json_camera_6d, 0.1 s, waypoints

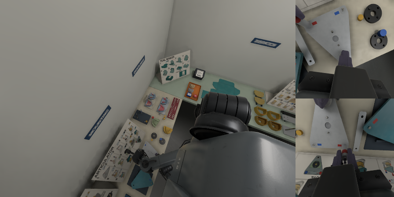R -58 473 814, 0 48 88, -18 86 -47, 17. L 78 488 846, -21 13 97, 86 -45 25, 0. Base. Camera 1018, 0 -48 -88
{"right": {"position": [-0.058, 0.473, 0.814], "rotation": [0.984, 0.156, -0.087, -0.178, 0.864, -0.471], "gripper": 0.017}, "left": {"position": [0.078, 0.488, 0.846], "rotation": [-0.472, -0.881, 0.018, 0.855, -0.453, 0.251], "gripper": 0.000}, "base": [0.000, 0.000, 0.000]}

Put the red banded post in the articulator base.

{"right": {"position": [-0.058, 0.473, 0.814], "rotation": [0.985, 0.152, -0.085, -0.174, 0.865, -0.471], "gripper": 0.027}, "left": {"position": [0.079, 0.489, 0.848], "rotation": [-0.472, -0.881, 0.017, 0.856, -0.454, 0.249], "gripper": 0.000}, "base": [0.000, 0.000, -0.001]}
